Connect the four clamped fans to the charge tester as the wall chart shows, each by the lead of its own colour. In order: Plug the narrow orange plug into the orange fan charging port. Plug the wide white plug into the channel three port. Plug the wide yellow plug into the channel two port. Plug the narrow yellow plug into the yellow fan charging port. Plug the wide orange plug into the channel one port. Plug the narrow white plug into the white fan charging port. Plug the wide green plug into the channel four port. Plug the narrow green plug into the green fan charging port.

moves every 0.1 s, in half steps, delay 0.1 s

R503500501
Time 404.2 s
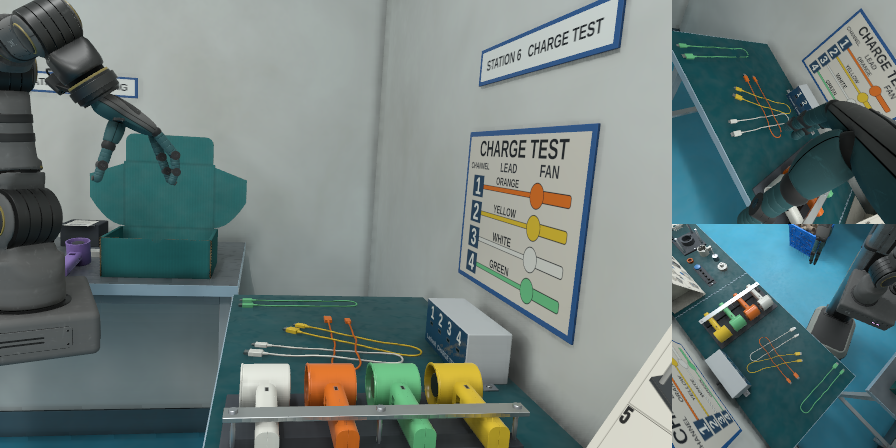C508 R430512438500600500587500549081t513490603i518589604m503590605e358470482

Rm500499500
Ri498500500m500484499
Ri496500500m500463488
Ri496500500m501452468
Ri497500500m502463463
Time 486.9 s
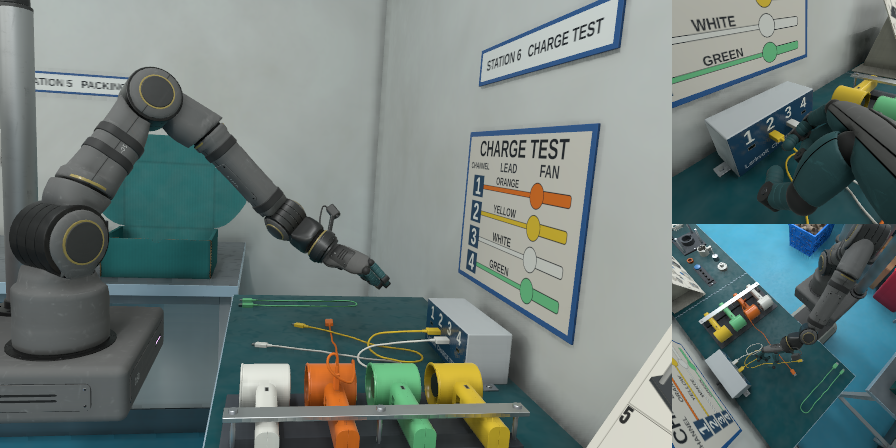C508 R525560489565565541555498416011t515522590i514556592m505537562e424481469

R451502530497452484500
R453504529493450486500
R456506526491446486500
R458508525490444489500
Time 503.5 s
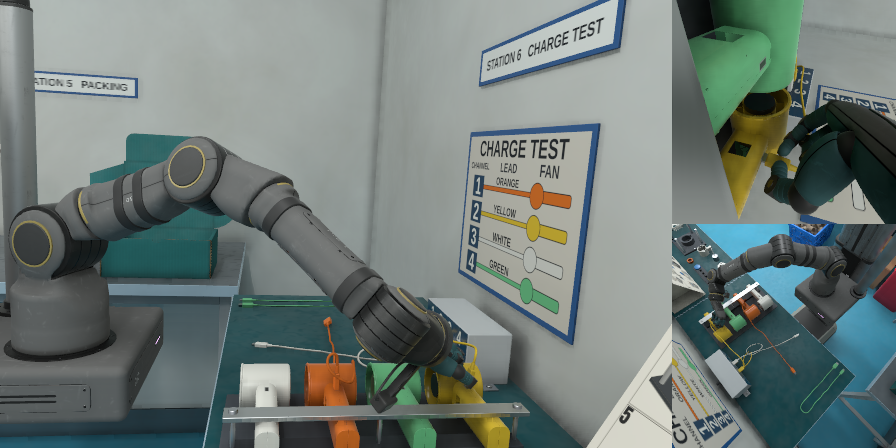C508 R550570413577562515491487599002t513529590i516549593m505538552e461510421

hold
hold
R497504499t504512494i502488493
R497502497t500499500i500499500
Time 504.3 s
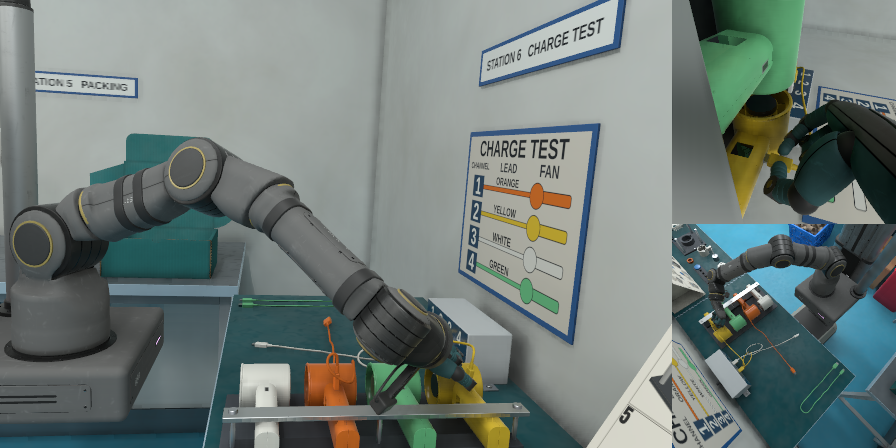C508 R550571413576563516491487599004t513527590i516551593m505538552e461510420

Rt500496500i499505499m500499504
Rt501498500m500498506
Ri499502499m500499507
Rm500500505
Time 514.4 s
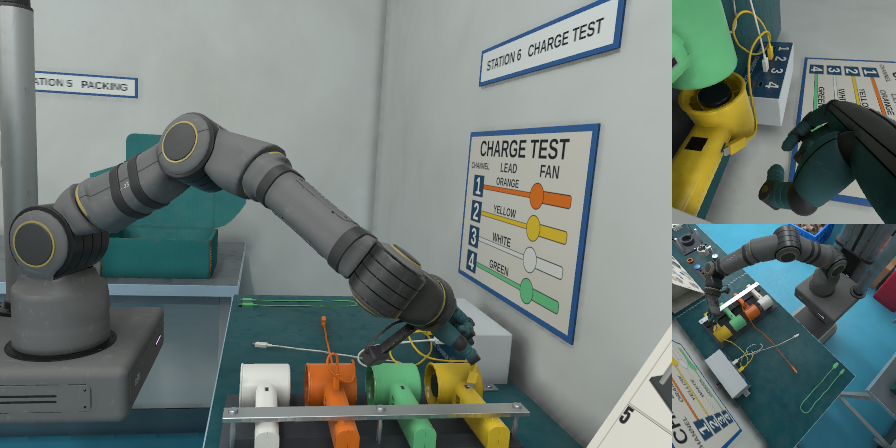C508 R552559411569572503519478596010t514524590i515555591m505536562e457500425

R516464490533564548500
R514474493534562550500
R513484495535560551500
R513492500535558551500
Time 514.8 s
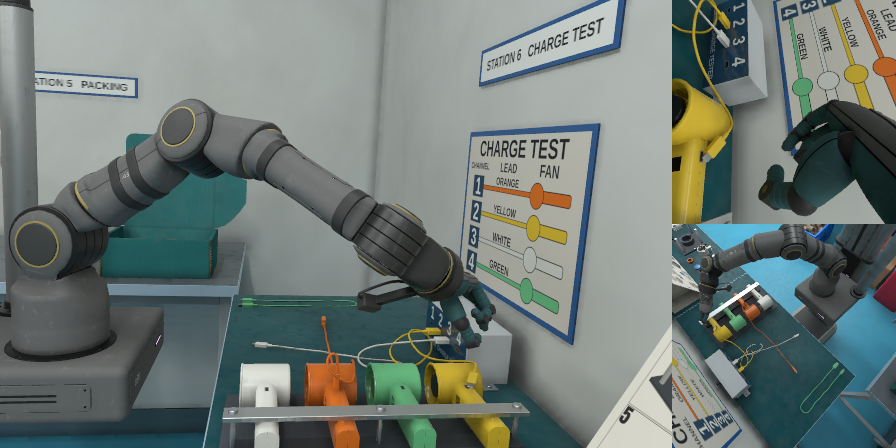C508 R553555410549587497553472580010t514524590i515556591m505536562e455497428

R509500501535558551500
R508506504535560551500
R505512507534562550500
R503518509536564549500
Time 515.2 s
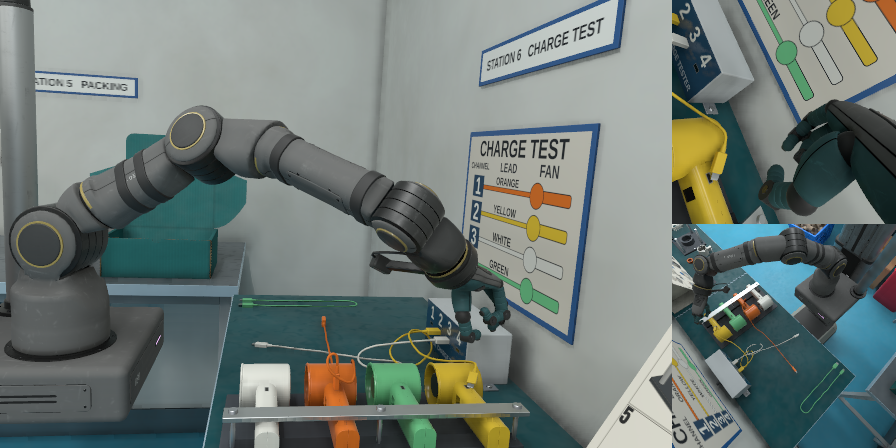C508 R554556411522598504582480553010t514524590i515556591m505536562e457499431

R502522512537566546500
R500526513536568543500
R498530513537570538500
R494532515535572532500
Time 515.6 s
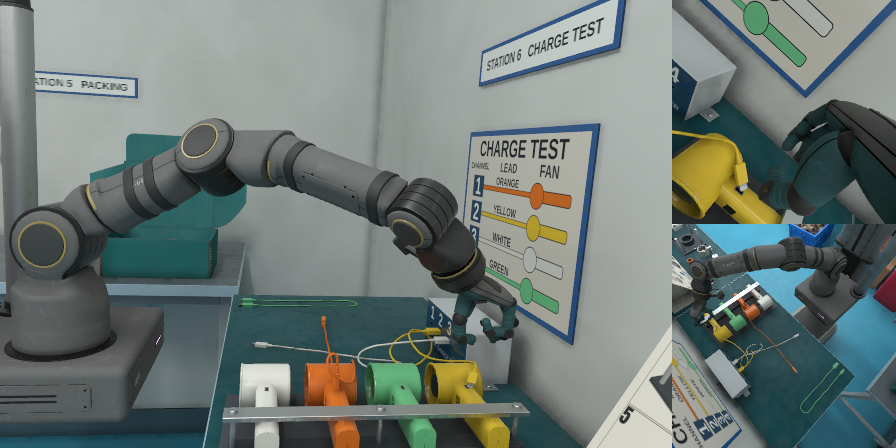C508 R553560413499598522599499512010t514524590i515556591m505536562e460504435

R493534515533570527500
R494534515526562521500
R495536510518546515500
R498532507511528509500
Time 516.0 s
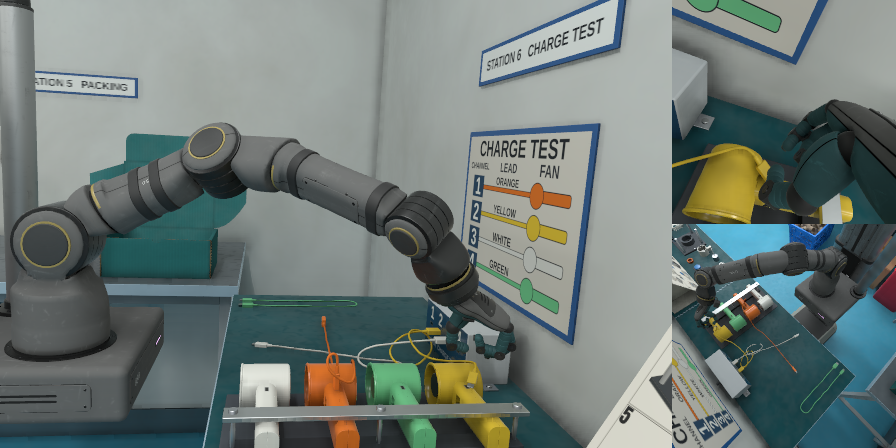C508 R552565416496593537597512480010t514524590i515556591m505536562e461504439

R499526503
R500516500
R500510500
hold
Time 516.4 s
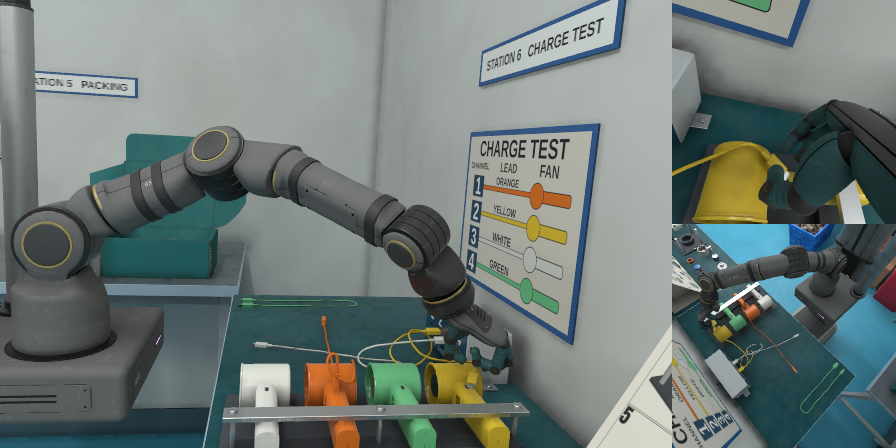C508 R552569417497591541595515472010t514524590i515556591m505536562e461505441

hold
hold
R500502500
R500506500
R500514500498500501500
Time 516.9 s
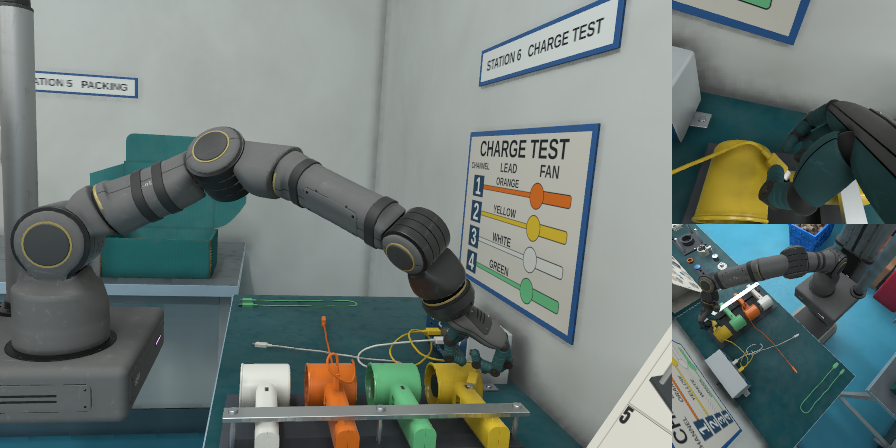C508 R552570417497591540595515472010t514524590i515556591m505536562e462506441

R500518500
R501518502
R501516502
R500512500
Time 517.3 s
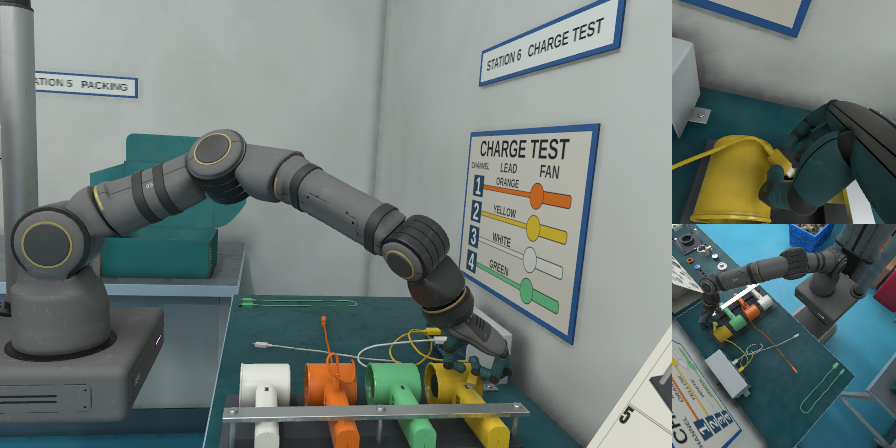C508 R552573417497592540595515472010t514524590i515556591m505536562e462507441

R500508500501500502500
hold
hold
hold
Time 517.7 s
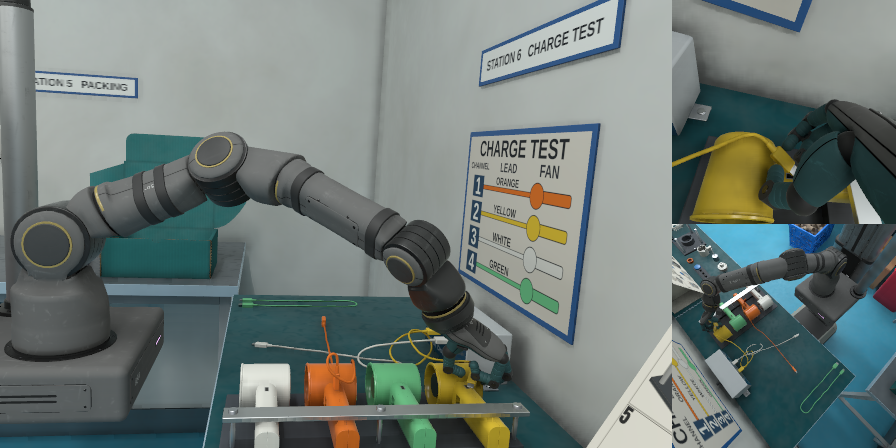C508 R552574417496592540595516472010t514524590i515556591m505536562e462508441

Rt500502500i500497500
Rt500505500i500495500
hold
Ri500495500
Ri500495500
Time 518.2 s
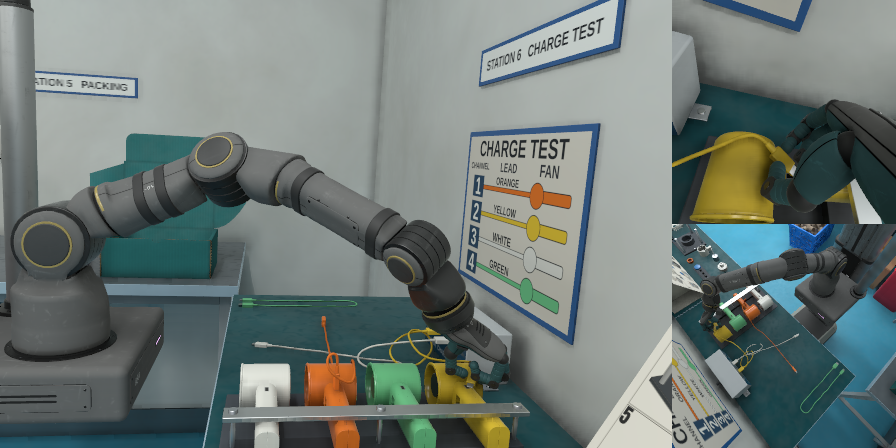C508 R552574417496592540595516472003t514528590i515551592m505536562e462508441

Rt500497500i500499500
Rt500500499i500498498m500500499
Rt501503498i501497497m500500497
Rt501505498i501495497
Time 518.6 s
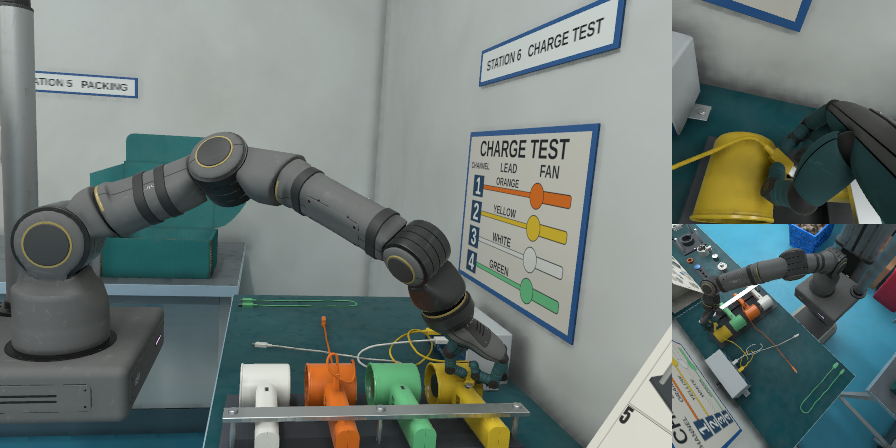C508 R552574417496592540595516472003t514527590i515549591m506536561e462508441

Rm500500497
Rt501505498i501495498m500500497
hold
Rt500505498m500500497
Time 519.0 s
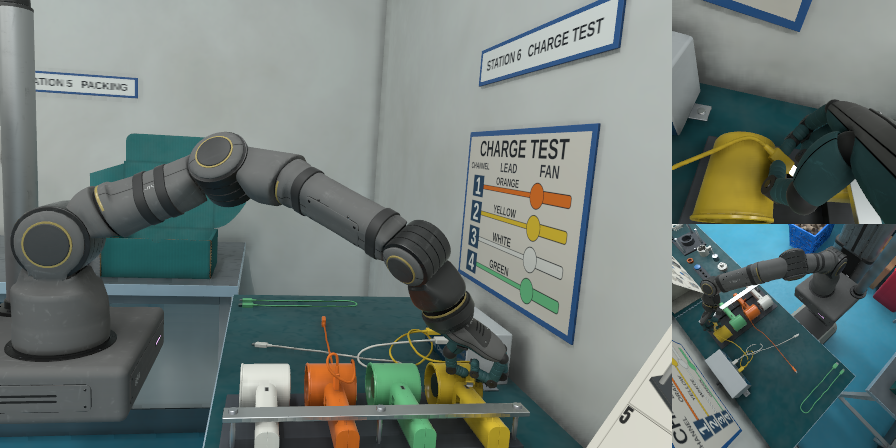C508 R552574417496592540595516472002t515528590i516548591m506536558e462508441

R500498500t500502500i500497500
R500494500t500503499i500497499
R500488500
R500480500t500505498i501496498m500501499
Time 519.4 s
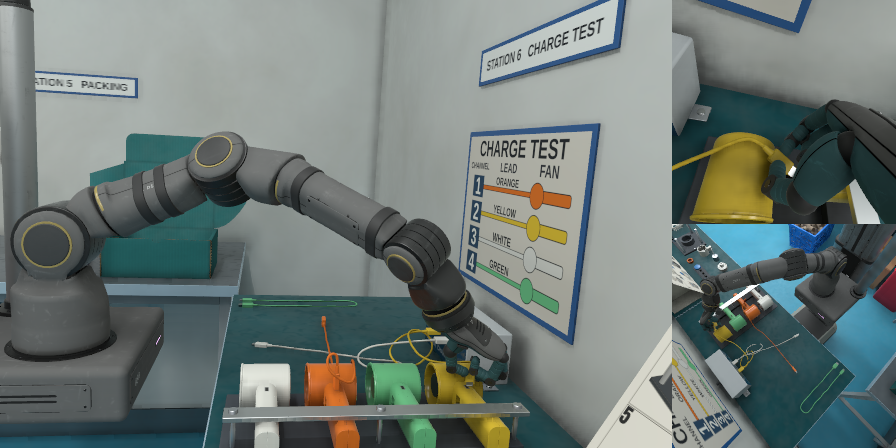C508 R552573417496592540595516472002t515528590i515548591m506536556e462507441

R500476500
R500474500t500506498i501495498m500501498
hold
hold
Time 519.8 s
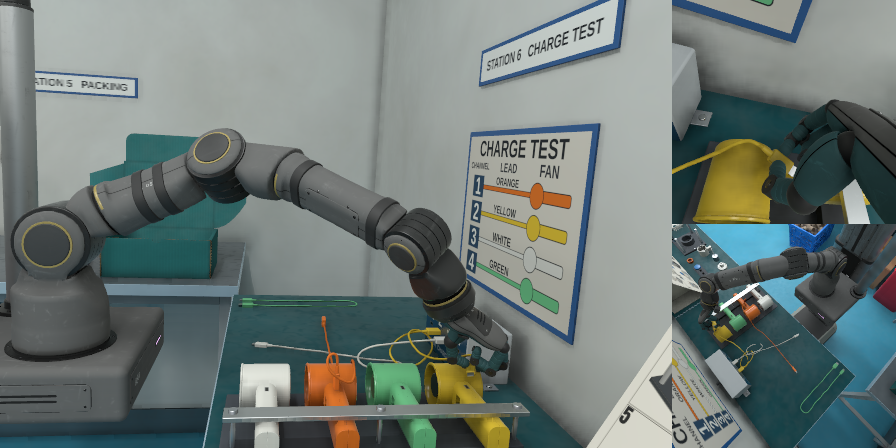C508 R552570417496592540595516472002t515528590i516547591m506537554e462506441

hold
hold
Rt501507497i501495498m500500499
hold
R500494500t501508496i501494497
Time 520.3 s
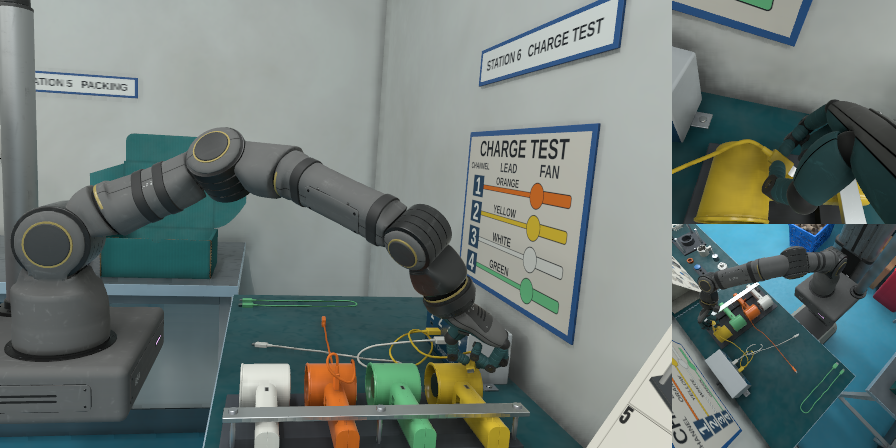C508 R552569417496592540595516472002t515528591i516547591m506538553e462506441

R499486504i501493497
R497472510499502496500
R494456515496504489500t501508495
R488444519492508477500
